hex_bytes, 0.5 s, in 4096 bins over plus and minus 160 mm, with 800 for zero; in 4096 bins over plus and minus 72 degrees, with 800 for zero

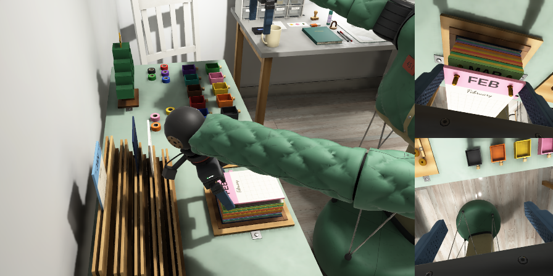R 159 370 1025, 0 100 0, -24 0 97, 110. L 46 611 578, 42 91 7, -16 0 99, 104. Camera 684, 1 62 78, 100 -1 0

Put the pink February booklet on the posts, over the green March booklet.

80080080080080080000081B802837800800800174
